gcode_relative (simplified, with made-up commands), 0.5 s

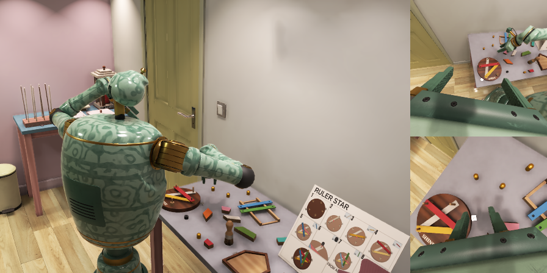R 521 -140 123, 39 17 -91, 39 -92 -1, 44. L 403 208 435, 48 -46 -75, -73 -68 -6, 110. Base. Camera -950 -943 970, 82 46 -34, 50 -87 2

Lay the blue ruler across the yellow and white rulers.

T1 G91 G1 X18.9 Y-63.1 Z0.7 A-0.3 B-0.3 C-19.9 S44.2
